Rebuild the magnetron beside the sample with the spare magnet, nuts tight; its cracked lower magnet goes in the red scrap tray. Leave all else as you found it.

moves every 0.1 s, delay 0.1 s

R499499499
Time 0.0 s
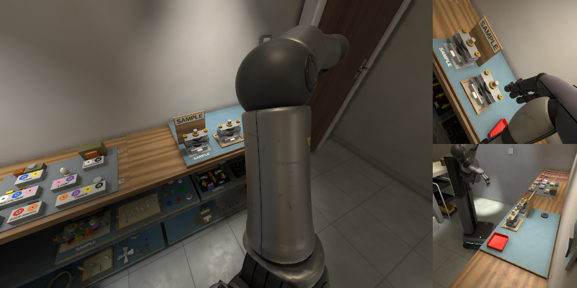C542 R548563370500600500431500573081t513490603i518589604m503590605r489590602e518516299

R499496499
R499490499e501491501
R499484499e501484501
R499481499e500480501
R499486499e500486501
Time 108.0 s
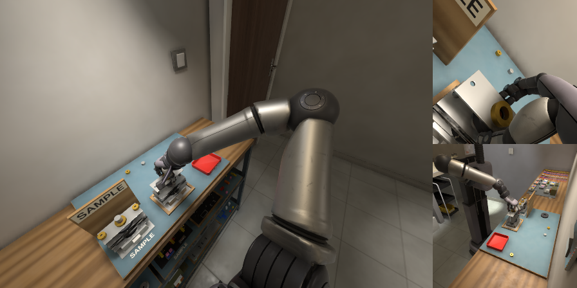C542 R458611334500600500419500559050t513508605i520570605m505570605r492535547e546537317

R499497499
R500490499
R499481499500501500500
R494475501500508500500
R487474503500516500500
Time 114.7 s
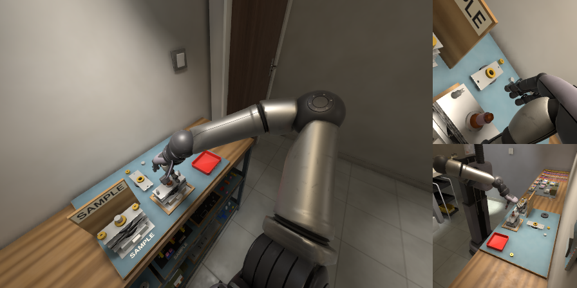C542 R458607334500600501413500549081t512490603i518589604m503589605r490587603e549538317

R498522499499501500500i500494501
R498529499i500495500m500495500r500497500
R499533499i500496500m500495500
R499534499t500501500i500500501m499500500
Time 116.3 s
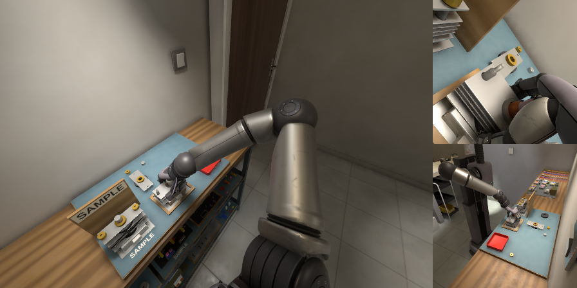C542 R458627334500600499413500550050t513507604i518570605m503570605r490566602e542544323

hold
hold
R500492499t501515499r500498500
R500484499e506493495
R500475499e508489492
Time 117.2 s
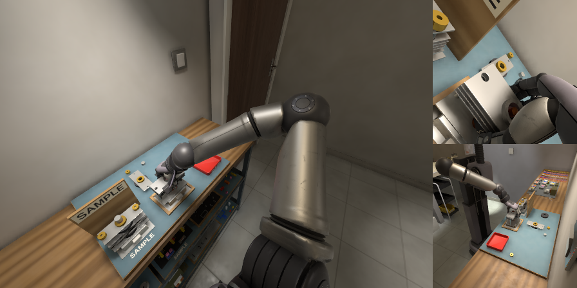C542 R458615334500600499413500550050t513507605i518570605m503569605r490564602e546539319

R499468499500501500500r500498499
R499468504500506500500
R499470510500513500500
R498477517500521500500
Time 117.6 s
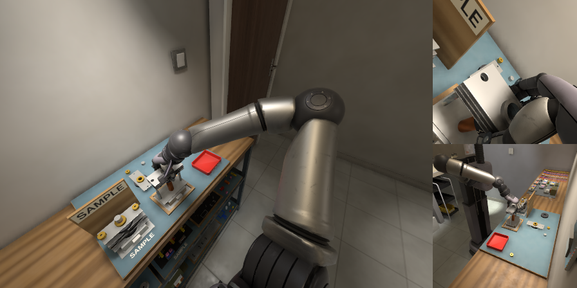C542 R458605336500600499417500555050t513507605i518569605m503569605r490563602e548535316

R497484521500527499500
R497490524500531499500
R497495525501532499500
R497502525501531500500
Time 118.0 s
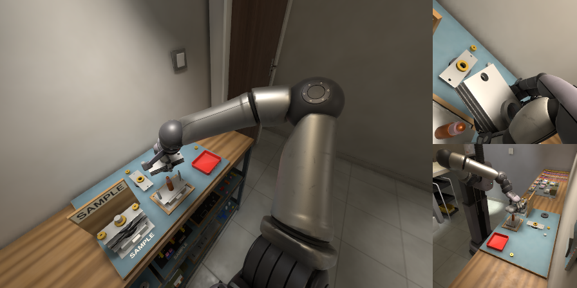C542 R457601343500600499437501577050t513507605i518569605m503569605r490563602e543530314

R498510524501530500500
R498516523501530500500
R498519523501530500500
R497519523500530500500
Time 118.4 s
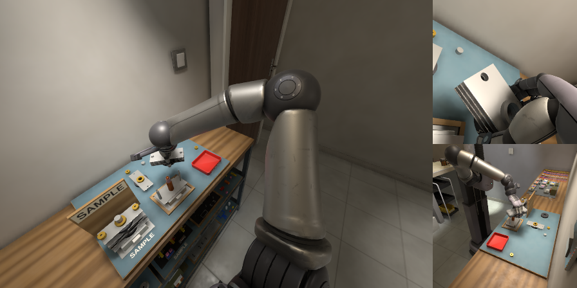C542 R456605351500600499469501595050t513507605i518569605m503569605r490563602e532527313

R497519523500530500500
R498520522500530500500
R498521522501529500500
R498521522501529500500
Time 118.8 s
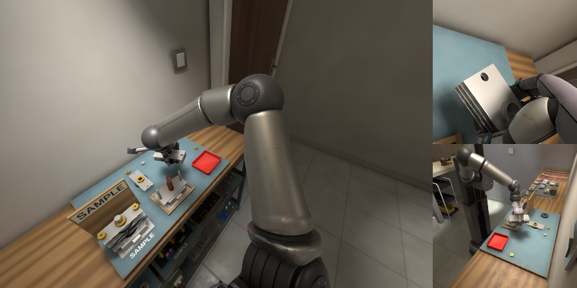C542 R456613361500600499509501600050t513507605i518569605m503569605r490563602e516531316

R498521522501529500500
R498522522500529499500
R498523522500529499500
R498523522500529500500
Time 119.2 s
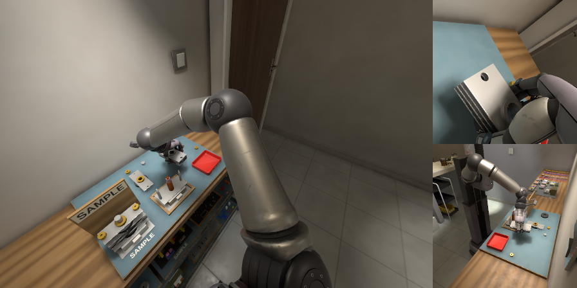C542 R455620368500600499539501592050t513507605i518569605m503569605r490563602e507537318

R498524521501528500500
R498524520501526500500
R498523517501523500500
R499519512501517500500
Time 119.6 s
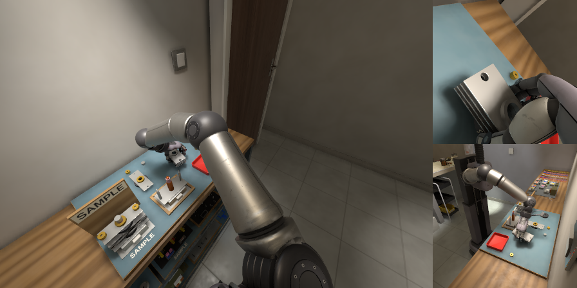C542 R454631377500600499570501572050t513507605i518569605m503569605r490563602e494554320

R500515507501511500500t499511499i499493500m501496500
R500508503t500504500i500498500m500499500r500500501
R500503501t500499500i500501500m500501500r500501500
Rt500498500i500502500m500502500r500502500
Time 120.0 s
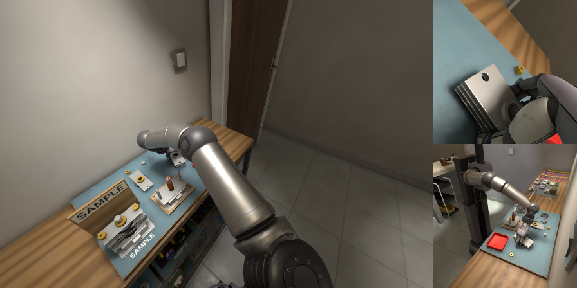C542 R454635379500600500576500564052t513506605i518570605m503570605r490564602e491560320

R500500499500500500500t501497500i500503500m500503500r500504499
Rt501496500i500504500m500504500r500505500
Rt500495500i500506500m500506500r500512500
Rt500497500m500507500r500511501
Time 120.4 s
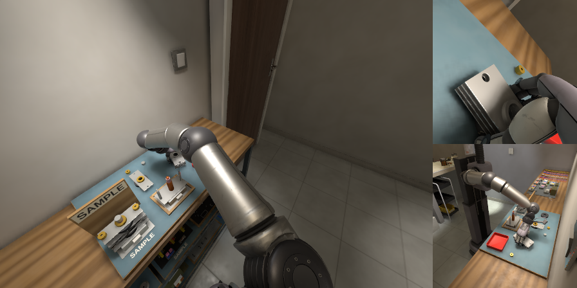C542 R454635379500600499577500564058t513503605i518574605m503572605r490568602e491561320

R500499499m500507500
Rm500506500
R500494499t500499500i500502500m500507500r500503500
R500486499
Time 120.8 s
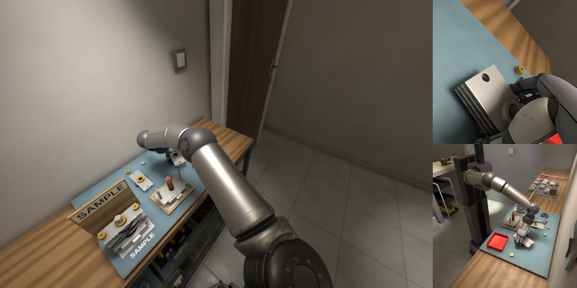C542 R454635379500600499576500564067t513500605i518578605m503580605r490578603e491561320

R498473497500499500500i500502500m500501500
R493461493500498500500m500498500
R485460485500495500500m500497500
R474469475500491500500
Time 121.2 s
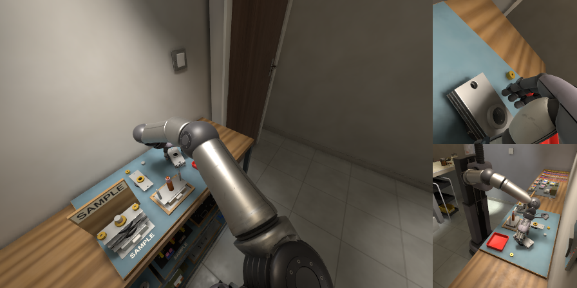C542 R453626378500600499576500566069t513499604i518579605m503582605r490580602e492556320

R466482467500488500500
R461490464500486500500
R460494463500486500500
R460497464500486500500
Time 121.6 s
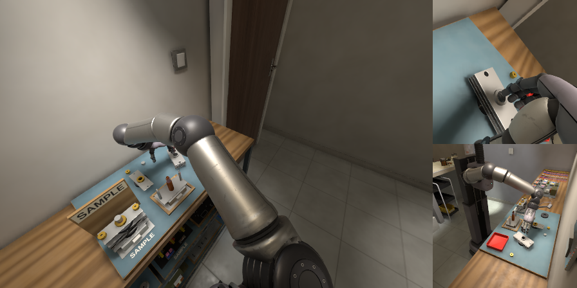C542 R441619368500600499565500576068t513499605i518579605m503580605r490580602e490550316

R460499463500486500500
R460501463500486500500
R460502463500486501500
R460503464500486501500e479503481
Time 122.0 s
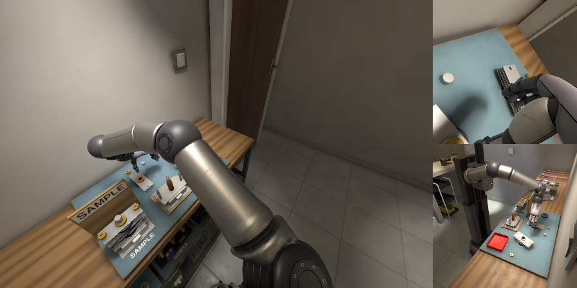C542 R427620355501600499552500586068t513499605i518579605m503580605r490580602e483550311

R460503464500486501500
R461504463500486500500
R461505463500486500500
R461507463500486500500
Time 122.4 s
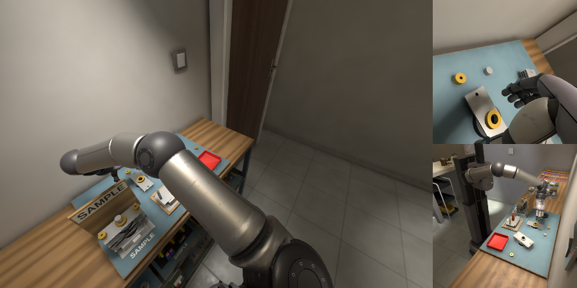C542 R414621343500600499537500593068t513499605i518579605m503580605r490580602e476552304

R461509464500486500500
R461510464500486500500
R465512468500487501500
R472513474500489501500
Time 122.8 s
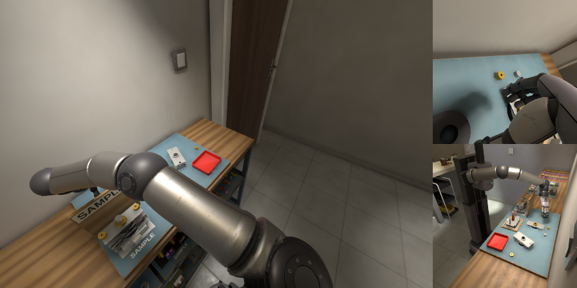C542 R398625330501600499518501598068t513499605i518579605m503580605r490580602e467560294

R482511483500493501500
R491507491
hold
hold
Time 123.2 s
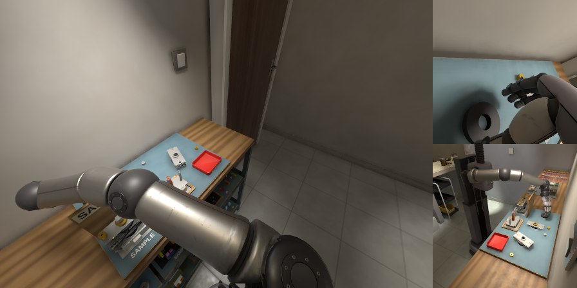C542 R394628325500600499512501599068t513499605i518579605m503580605r490580602e464564291

hold
hold
hold
R501498500
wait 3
R501507498r500498500
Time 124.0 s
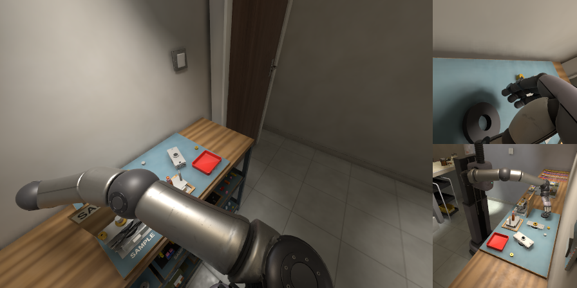C542 R394628326500600499512501599068t513499605i518579605m503580605r490580602e464564291

R501514497501499500500t500505500i500497500m500498500
R501518496t500502500i500498500
R501516498t500505500i500497500r500495500
R501511499i500497500m500497500r500498500
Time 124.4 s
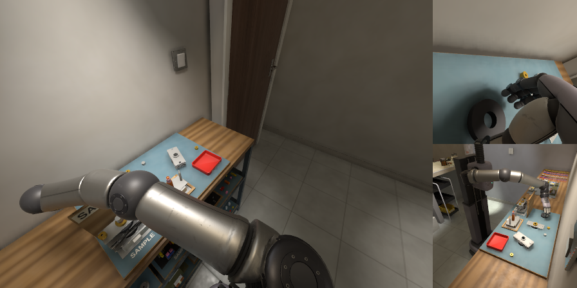C542 R394633325500600500512500599064t513502605i518577605m503579605r490578602e464567291

Rt500505500i500495500m500495500r500496500
Rt499505500i500495500m500495500r500496500
Ri500495500m500495500
Rt500499500i500496500m500495500r500496500
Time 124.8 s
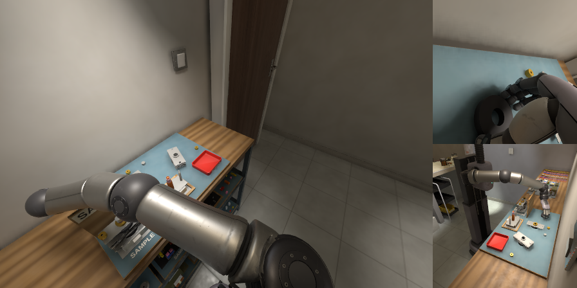C542 R394635325500600500511500599055t513506605i518572605m503574605r490573602e464568291

Rt500503500i500498500m500499500r500496500
Rt500509500i500496500m500499500
Rt501516499i500493500m500499500
Rm500498500
R501498500t501515498i500490499m500495499r500497500
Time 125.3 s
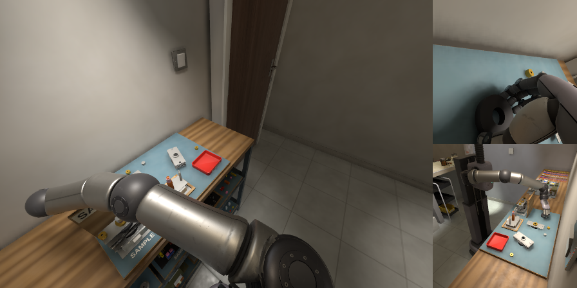C542 R394635325500600500511500599051t513509605i518572605m503572605r490568602e464568291

R503493502500499500500m500494499
R507485506500497500500i499489499
R515476514500494500500
R523471522500491500500
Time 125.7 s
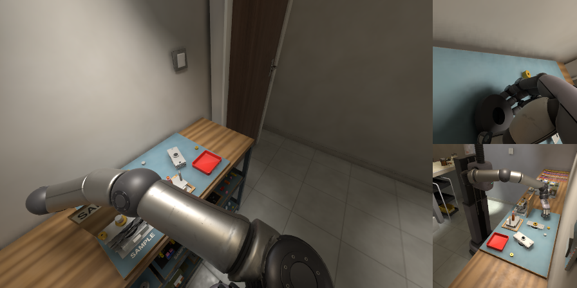C542 R395632326500600500509500600050t513509604i518571605m503571605r490566602e465565292

R530471528500488500500e531454526
R533474530500486500500
R535478532500485500500
R535482532500485500500
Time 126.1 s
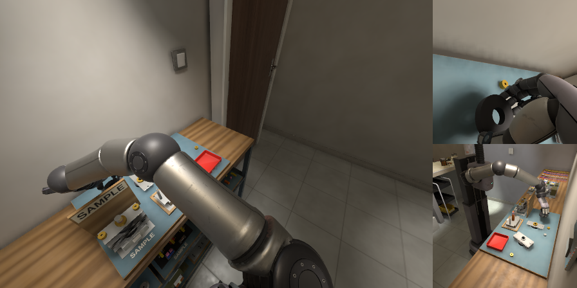C542 R406622337500600500492500600050t513509604i518571605m503571605r490566602e478547303

R536488533500485499500
R536494533500485499500
R536500533500484500500t500513499i500491500
R536505533500484500500
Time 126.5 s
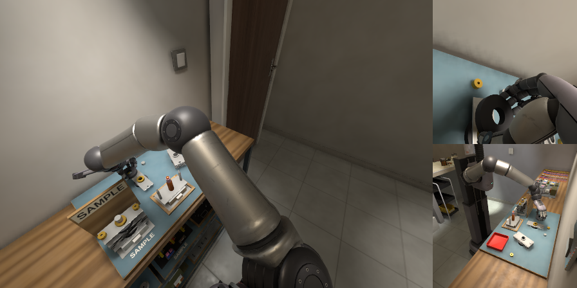C542 R419620349500600500474500597050t513509604i518571605m503571605r490566602e491541312

R536509533500485500500
R536512533500485500500
R535514532500485500500t500515498
R534516531500485500500
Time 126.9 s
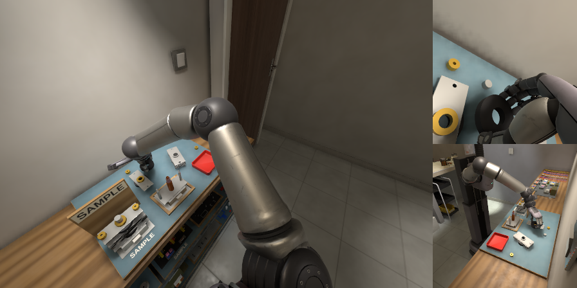C542 R431624361500600500456500590050t513509604i518571606m503571605r490566602e504542320

R528518525500488500500
R521517519500491500500
R511511510
Rt501514499i499491499
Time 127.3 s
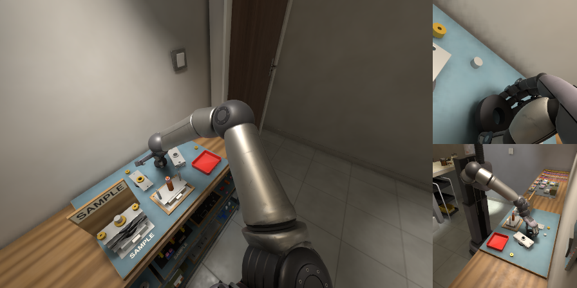C542 R439630369500600500446500584050t512509604i518571606m503571605r490566602e511546324

R501500500
hold
hold
hold
hold
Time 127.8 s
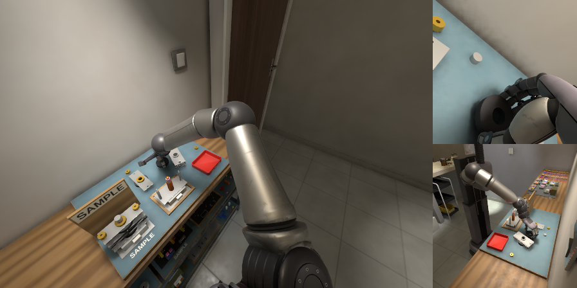C542 R440630369500600500446500584050t512509604i518571605m503571605r490566602e512547324

R499498498
hold
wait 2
R501504498
R502509498500499500500
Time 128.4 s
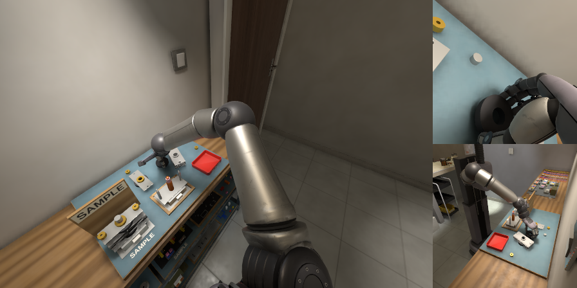C542 R439630369500600500446500584050t512509604i518571605m503571605r490566602e511547324

R504511499
R504509500
R505506502
R506504502t501510500i499493500m501497500
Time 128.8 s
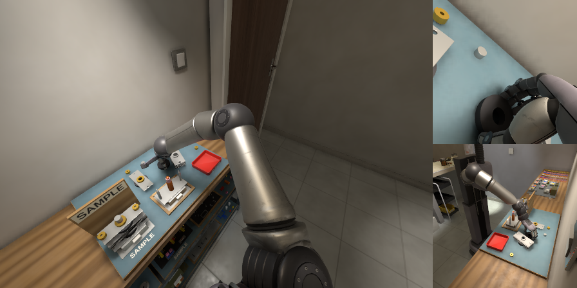C542 R441634370500600500445500583050t512509604i518571605m503571605r490566602e511548325

R505501502t500503500i500498500m500499500
Rt500499500i500501500m500501500r500501500
R502500500t500498500i500502500m500502500r500503500
Rt500497500i500503500m500504500r500504500
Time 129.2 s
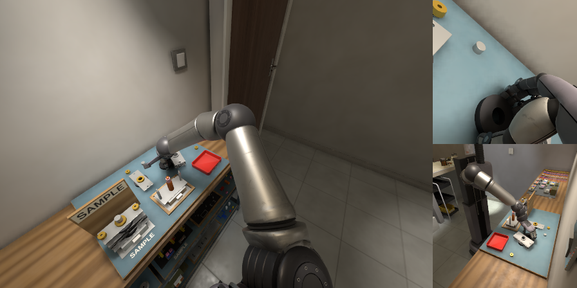C542 R442635370500600500445500583054t513507605i518572605m503573605r490567602e512549325

Rt500496500i500504500m500505500r500505500
Rt500491500i500508500m500508500r500513500
Rt500493500m500506500
hold
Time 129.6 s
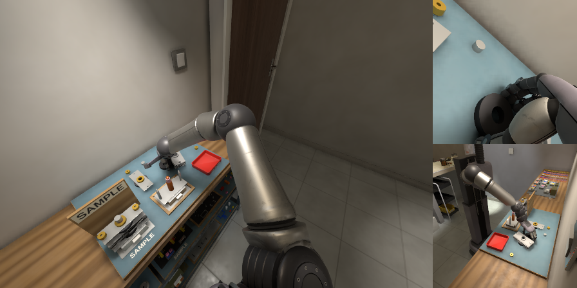C542 R442635371500600500445500583065t513501605i518578605m503579605r490575603e512549325

R500496498i500501500
R500489498
R501478499
R502465501
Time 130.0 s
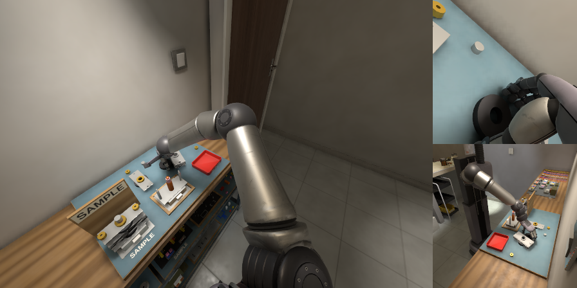C542 R442633370500600500445500583071t513498605i518581605m503581605r490581603e513548325

R510460505500501500500
R525467514500502500500
R538480523500503500500
R546494529500504500500
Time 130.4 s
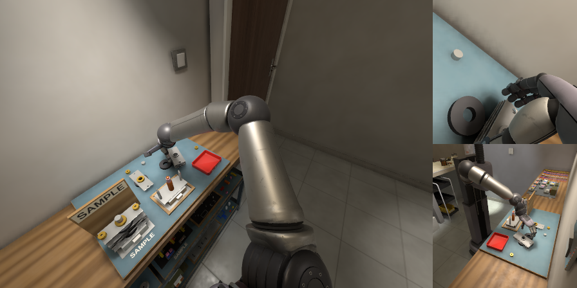C542 R447621374500600500446500584071t513498605i518581605m503581605r490581603e519543324

R544504528500504500500
R533511521
R520513512501502500500
R509510505
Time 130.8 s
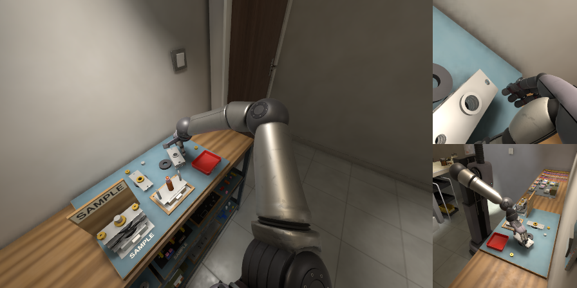C542 R462624383500600500450500586071t513498605i518581605m503581605r490581603e530546326

hold
hold
hold
R500508498497502503500
R500517498494503508500
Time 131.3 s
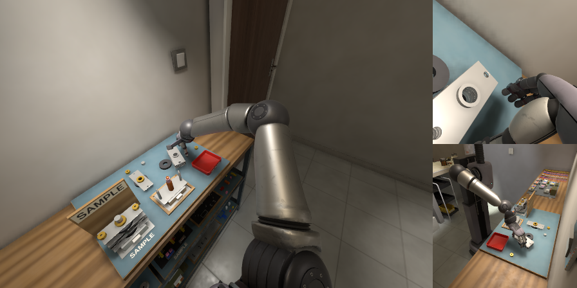C542 R463625384500600500450499587071t513498605i518581605m503581605r490581603e530547326

R501524499493503511500
R501524499494502512500
R497517497496501508500
R492508493
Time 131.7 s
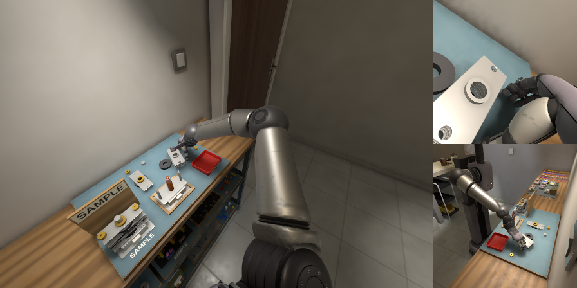C542 R462632383489599493453501588071t513498605i518581605m503581605r490581603e532552328

R487501491
R486499489
R486499489
R487499489e488494499
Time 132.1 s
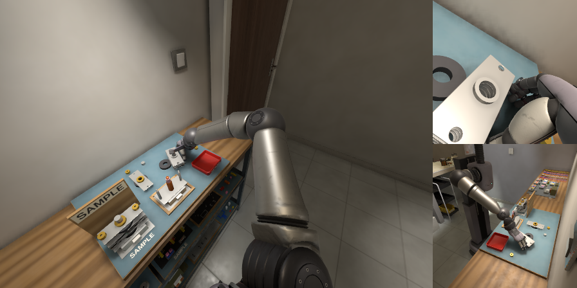C542 R459634381486599492453501588071t513498605i518581605m503581605r490581603e530553328

R486499490500500501500e488495499
R486499490
R486500490
R486499490
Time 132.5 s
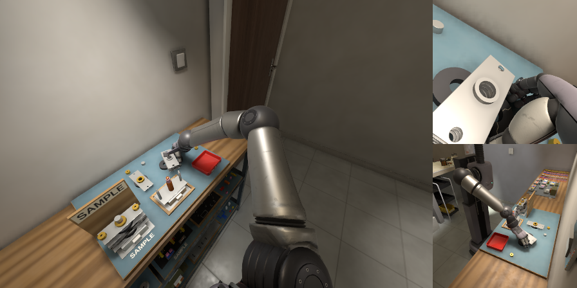C542 R454634378485598492453500588071t513498605i518581605m503581605r490581603e525551328

R488499491
R490499492
R494499494
hold
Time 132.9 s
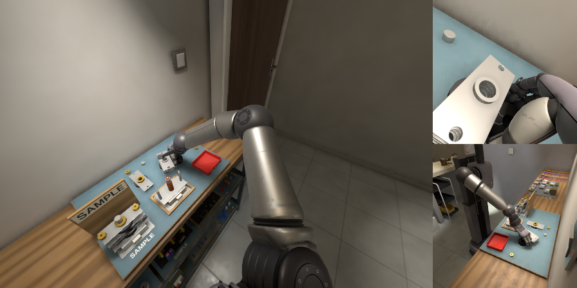C542 R450635375485598491453500588071t513498605i518581605m503581605r490581603e523550327

hold
hold
hold
R503499502502500496500t500502500i500499500m500499500r500498500
R506500505504500492500t500508501i500496501m500498500r500497500
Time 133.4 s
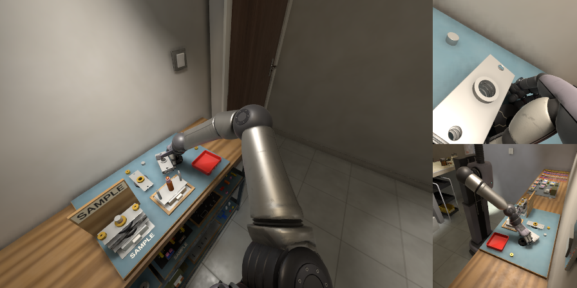C542 R449635375485598491453500588071t513498605i518581605m503581605r490581603e523550327

R508500507506500489500t500501500i500499500m500499500
R508501507506500489500t500505500i500497500m500498500r500495500
R506500505505500491500t500500499i500499499m500497500r500498500
R505500503503500494500t500508500i500491500m500490500r500496500
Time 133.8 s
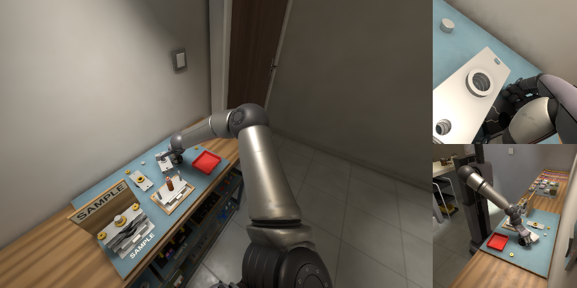C542 R452635377497600498453501588064t513503605i518578606m503579605r490577602e519549326

Rt500503500i500498500m500498500r500496500
Rt500502500i500497500m500498500r500498500
Rt500503500i500496500m500496500r500496500
Ri500496500r500496500
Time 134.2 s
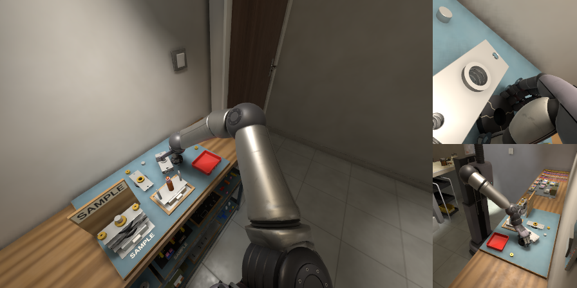C542 R453635378501600499453501588055t513506605i518573606m503575605r490573602e518549326

Rt500500499i500501500m500498500
Rt500504500i500498500r500496500
Rt500510500i500495500m500499500
Rt501514499i500492499m500497499
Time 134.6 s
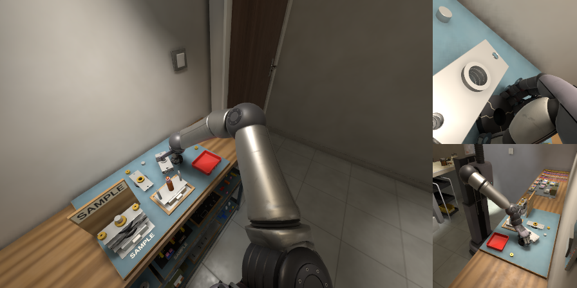C542 R453635378501600499453501588051t513508605i518571606m503572605r490568602e518549326

hold
R500499500t501514498i499491499m501494499r500498500
R502498501i499490499r500497500
R504497502m501493500
R506494503
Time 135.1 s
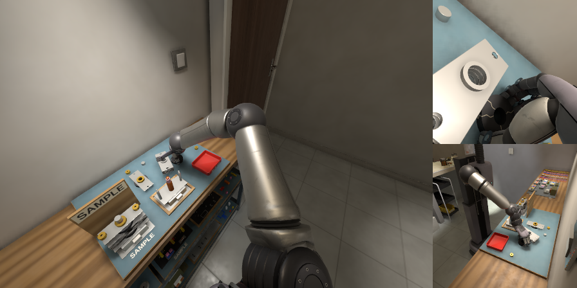C542 R454635378501600499453501588050t513509604i518570605m503572605r490567603e519549326

R507490503
R511484500500501500500t500513499i500493500m500496499
R516477497500503500500t500512499
R526471493501506500500t499511499i500494500
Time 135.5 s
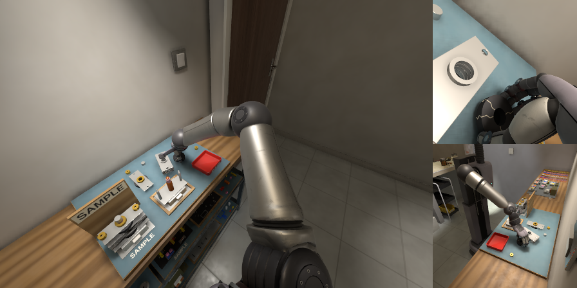C542 R458631379501600499454501589050t513509604i518570605m503571605r490566603e523546326

R537469489501508500500
R546475486500510500500
R551483485500511500500t500512499i499493500
R553493484500512500500
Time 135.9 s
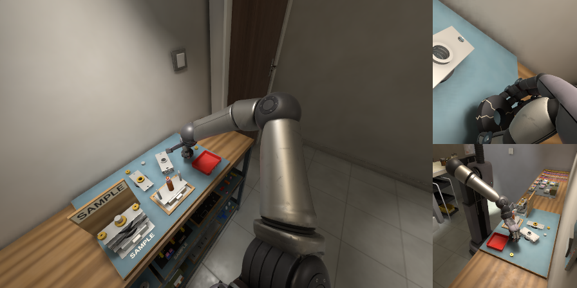C542 R470623377500600500463500593050t513508604i518570605m503571605r490566603e533541323

R551499485500512499500
R543506487499510499500t500513499r500498499
R531510490499507499500t500514499i500492500
R517509494500504500500t500515498i500492499m500495499
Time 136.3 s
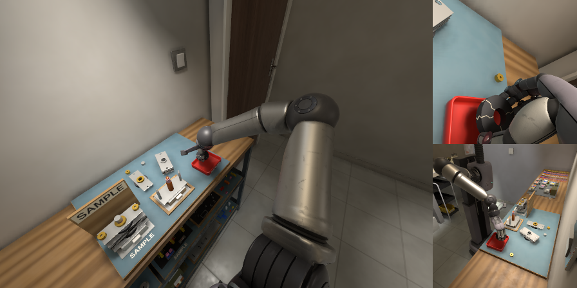C542 R486623372500600500475500597050t513508604i518570606m503571605r490566602e548539318

Rr500499500
R501500498
Rt500514499m500496500
Rt500512499i500493500
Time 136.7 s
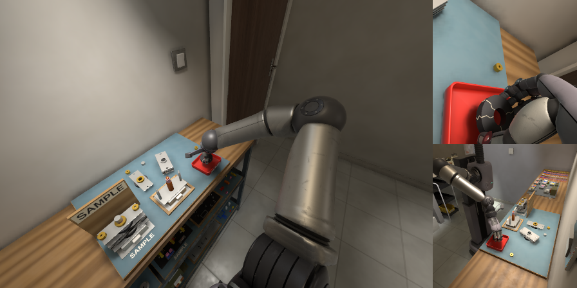C542 R489625371500600500478500597050t513509604i518570605m503571605r490566602e552541318

R500500499t500510500i500494500r500499500
R500505499i499495500m500496500
R500511498
R500517498t500514498i499493499
